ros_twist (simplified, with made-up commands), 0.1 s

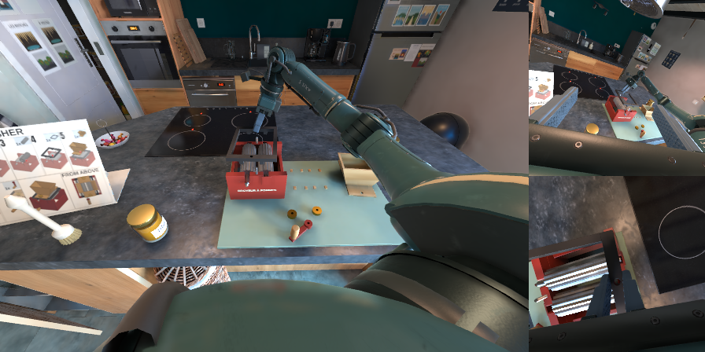R 611 -279 193, 16 30 -94, 85 -52 -2, 17. L 342 390 476, 58 -81 -7, -78 -58 22, 110. Base. Head -28 44. Camera 102 -38 496, 63 -34 -70, -47 -88 0

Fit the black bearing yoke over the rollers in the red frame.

right_twist: {linear: {x: 0.006, y: 0.008, z: -0.053}, angular: {x: 0.03, y: -0.07, z: 0.20}}
right_gripper: {position: 0.008}
left_twist: {linear: {x: 0.000, y: 0.000, z: 0.000}, angular: {x: 0.00, y: 0.00, z: 0.00}}
left_gripper: {position: 0.110}
cmd_vel: {linear: {x: 0.000, y: 0.000}, angular: {z: 0.00}}
head: {pan: 0.00, tilt: 0.00}
